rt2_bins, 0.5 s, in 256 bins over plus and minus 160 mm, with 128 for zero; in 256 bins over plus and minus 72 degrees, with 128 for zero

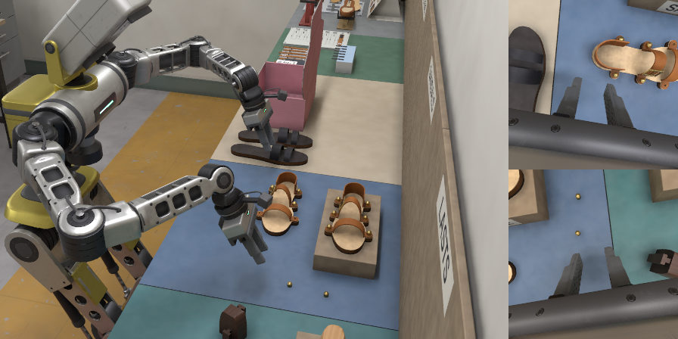R 553 -205 125, 48 4 -88, 8 -100 0, 33. L 475 274 130, 37 -3 -93, -8 -100 0, 33. Base. Camera 743 -1198 965, -18 83 -53, 97 22 2

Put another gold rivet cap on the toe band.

0 170 158 80 128 129 122 179 103 193 136 127 117 121 179 128 128 128
